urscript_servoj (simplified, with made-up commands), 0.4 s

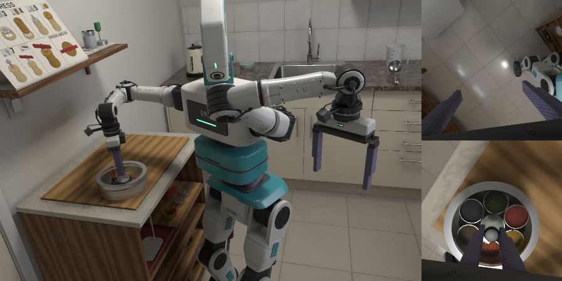R joints 87 76 -82 126 92 -94 81, 353 -323 93, 0 0 -100, -52 -86 0, 29. L joints 120 2 61 117 50 98 51, 138 506 288, 0 0 -100, 0 -100 0, 128. Torso joints 375. Base. Camera 909 885 811, -59 -68 -44, -72 69 -9
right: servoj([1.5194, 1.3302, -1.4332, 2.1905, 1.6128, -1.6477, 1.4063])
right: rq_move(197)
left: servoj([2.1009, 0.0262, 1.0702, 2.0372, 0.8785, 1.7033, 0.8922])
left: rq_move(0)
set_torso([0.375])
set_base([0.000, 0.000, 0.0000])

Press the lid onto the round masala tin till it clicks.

right: servoj([1.5106, 1.3380, -1.4370, 2.1934, 1.6044, -1.6393, 1.4009])
right: rq_move(254)
set_base([0.000, 0.000, 0.0001])
